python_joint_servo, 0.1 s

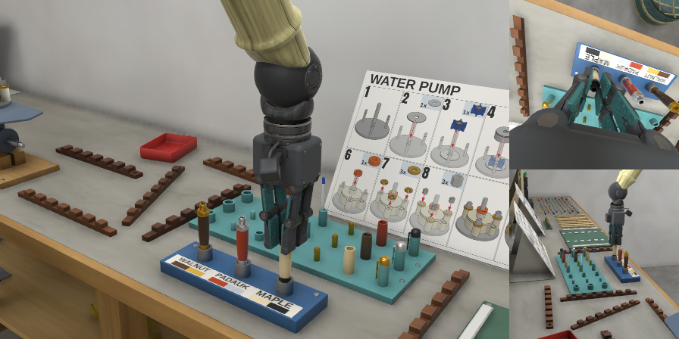R joints 139 15 -1 107 -20 -33 -3, 717 -334 119, 1 0 -100, -18 98 0, 16. Torso joints 648. Base. Camera 185 -852 509, 63 69 -37, 74 -67 0
arm.servo_j([2.431, 0.257, -0.012, 1.862, -0.348, -0.572, -0.061])
arm.gripper.move(0.016)
torso.move(0.648)
base.move(0.000, 0.000, 0.000)

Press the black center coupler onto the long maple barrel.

arm.servo_j([2.413, 0.259, -0.010, 1.853, -0.348, -0.578, -0.062])
arm.gripper.move(0.000)
